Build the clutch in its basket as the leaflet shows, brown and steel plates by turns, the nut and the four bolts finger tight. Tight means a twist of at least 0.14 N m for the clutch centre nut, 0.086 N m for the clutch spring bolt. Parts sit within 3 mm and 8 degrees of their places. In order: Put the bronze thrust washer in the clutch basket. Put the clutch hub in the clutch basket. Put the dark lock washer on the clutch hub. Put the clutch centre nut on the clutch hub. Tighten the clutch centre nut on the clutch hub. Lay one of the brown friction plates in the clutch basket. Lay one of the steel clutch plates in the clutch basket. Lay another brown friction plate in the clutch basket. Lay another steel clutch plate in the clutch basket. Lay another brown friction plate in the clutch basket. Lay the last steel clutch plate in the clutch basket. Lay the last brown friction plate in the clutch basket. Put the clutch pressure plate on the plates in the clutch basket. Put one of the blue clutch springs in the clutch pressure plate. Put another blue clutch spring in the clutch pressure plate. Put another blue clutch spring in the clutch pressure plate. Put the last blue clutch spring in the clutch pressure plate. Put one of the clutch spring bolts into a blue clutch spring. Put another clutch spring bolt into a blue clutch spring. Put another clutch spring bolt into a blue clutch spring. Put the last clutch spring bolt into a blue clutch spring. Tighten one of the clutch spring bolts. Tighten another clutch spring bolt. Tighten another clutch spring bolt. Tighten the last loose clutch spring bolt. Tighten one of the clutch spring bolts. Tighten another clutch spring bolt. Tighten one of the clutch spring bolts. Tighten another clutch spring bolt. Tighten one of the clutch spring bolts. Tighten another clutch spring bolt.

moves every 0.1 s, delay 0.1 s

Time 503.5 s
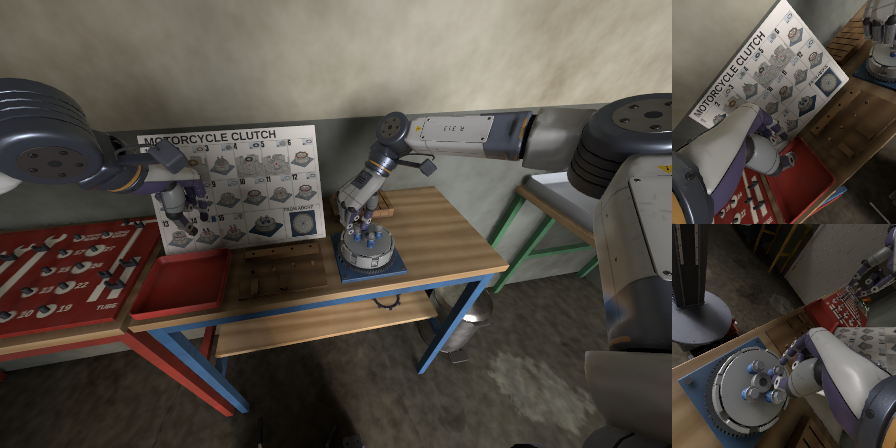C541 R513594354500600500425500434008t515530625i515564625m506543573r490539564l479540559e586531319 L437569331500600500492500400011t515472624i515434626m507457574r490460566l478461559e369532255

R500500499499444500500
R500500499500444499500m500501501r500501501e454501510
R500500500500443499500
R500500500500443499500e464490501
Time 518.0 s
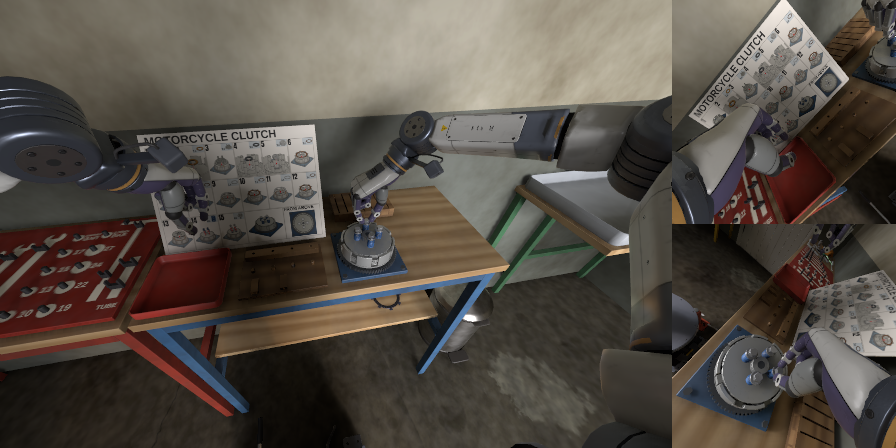C541 R519593362500600500402500481004t515532624i516558625m507545563r490543556l478541551e596528313 L437569331500600500492500400011t515472624i515434626m507457574r490460566l478461559e369532256

hold
Rt500499500i499504500m500499503r500498502l500499502
Rr500499504l501497503
Ri499502500m500499507r500498507l500498505
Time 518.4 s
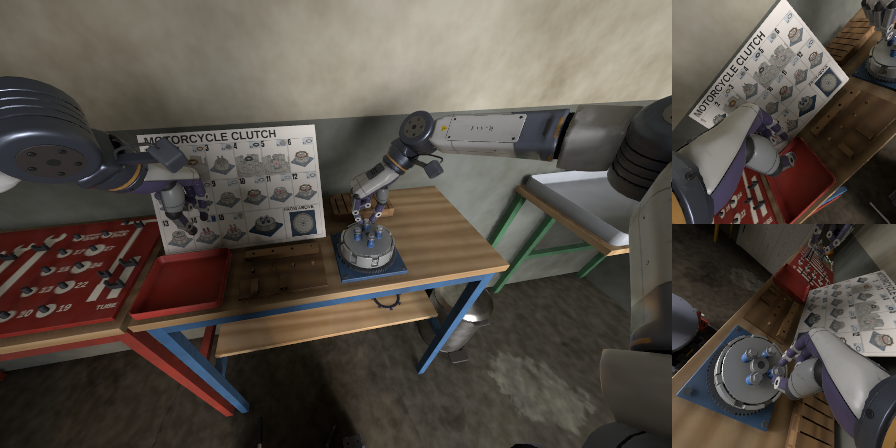C541 R518593362500600500402500481008t515530624i516562625m507544565r490542558l478540553e596528313 L437569331500600500492500400011t515472624i515434626m507457574r490460566l478461559e369532255

Rm500500505r500499506
R500500501500497500500m500500504r500500504l500500502
R500500500501486500500m499501503r500500502l501500502
R500501500501473500500m500500502r500500502
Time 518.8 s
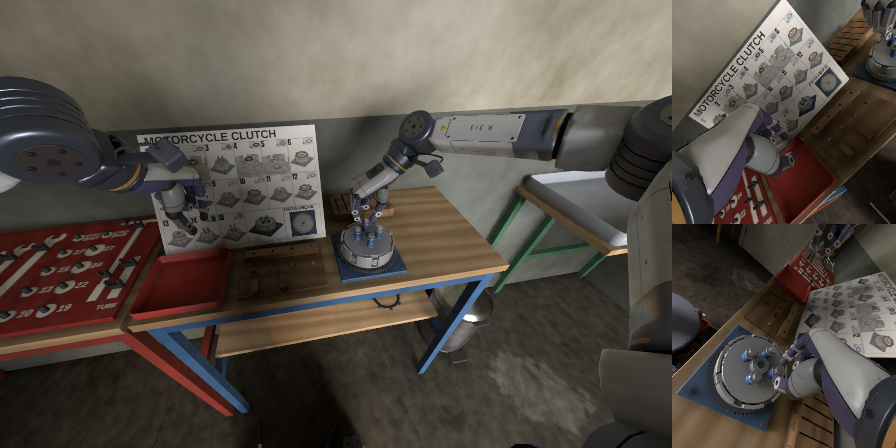C541 R518593362500600500404500473009t515530624i515563625m507544570r490541563l478539557e595529314 L437569331500600500492500400011t515472624i515434626m507457574r490460566l478461559e369532256

R500501500500459500500m500500502
R499501500500448499500m500500502r500500502l500500502
R499500500500444499500r500499501
R499500499500443499500m500500502
